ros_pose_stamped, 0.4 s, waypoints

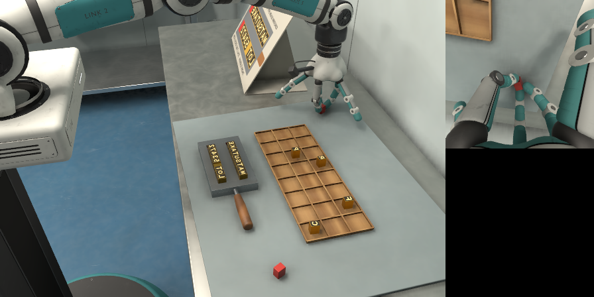R 759 210 32, -3 -3 -100, 67 74 -4, 15, tips 0 -16 147, 112 -36 129, 8 11 147, -10 14 147, -112 -37 130. Base. Camera 345 -717 656, 11 78 -61, 98 -17 -4
pose: {position: {x: 0.7592, y: 0.2104, z: 0.0315}, orientation: {x: -0.361, y: -0.932, z: 0.021, w: 0.008}}
gripper: {position: 0.0150}
thumb: {thumb_x: 0.0000, thumb_y: -0.0160, thumb_z: 0.1471}
index: {index_x: 0.1124, index_y: -0.0363, index_z: 0.1292}
middle: {middle_x: 0.0083, middle_y: 0.0109, middle_z: 0.1469}
ring: {ring_x: -0.0097, ring_y: 0.0137, ring_z: 0.1472}
little: {little_x: -0.1121, little_y: -0.0370, little_z: 0.1296}
base: {forward: 0.0000, left: 0.0000, turn_left: 0.000}

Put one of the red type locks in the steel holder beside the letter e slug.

pose: {position: {x: 0.7600, y: 0.2110, z: 0.0406}, orientation: {x: -0.361, y: -0.932, z: 0.021, w: 0.008}}
gripper: {position: 0.0118}
thumb: {thumb_x: 0.0000, thumb_y: -0.0154, thumb_z: 0.1457}
index: {index_x: 0.1088, index_y: -0.0353, index_z: 0.1328}
middle: {middle_x: 0.0082, middle_y: 0.0117, middle_z: 0.1465}
ring: {ring_x: -0.0087, ring_y: 0.0118, ring_z: 0.1461}
little: {little_x: -0.1089, little_y: -0.0358, little_z: 0.1318}
base: {forward: -0.0001, left: 0.0001, turn_left: 0.000}
